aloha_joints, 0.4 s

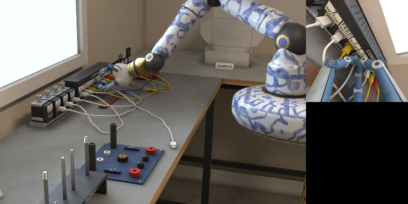R joints 33 63 36 100 9 -41 22, 750 -72 59, 90 -9 -44, 13 -89 44, 4, tips 0 -14 145, 2 1 140, -10 10 145. Torso joints 583. Base. Camera 111 1491 527, 25 -92 -31, -96 -27 2
[0.579, 1.097, 0.627, 1.737, 0.159, -0.711, 0.381, 0.03, 0.000, -0.014, 0.145, 0.002, 0.001, 0.140, -0.010, 0.010, 0.145, 0.583, 0.000, 0.000, 0.000]

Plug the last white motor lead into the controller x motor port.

[0.630, 1.165, 0.675, 1.745, 0.035, -0.797, 0.444, 0.00, 0.000, -0.002, 0.139, -0.003, -0.001, 0.137, 0.002, -0.005, 0.136, 0.584, 0.000, 0.000, 0.000]
